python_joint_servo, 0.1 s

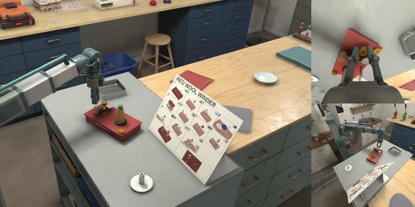R joints 55 98 109 109 0 -98 -124, 440 -548 107, 0 0 -100, 94 -34 0, 24. Torso joints 635. Base. Camera -911 -515 986, 80 -20 -56, -22 -98 4
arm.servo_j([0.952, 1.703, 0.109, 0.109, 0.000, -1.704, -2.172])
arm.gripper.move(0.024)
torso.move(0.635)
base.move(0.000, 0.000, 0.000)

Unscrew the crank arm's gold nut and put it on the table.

arm.servo_j([0.877, 1.656, 0.105, 0.105, -0.001, -1.657, -1.668])
arm.gripper.move(0.015)
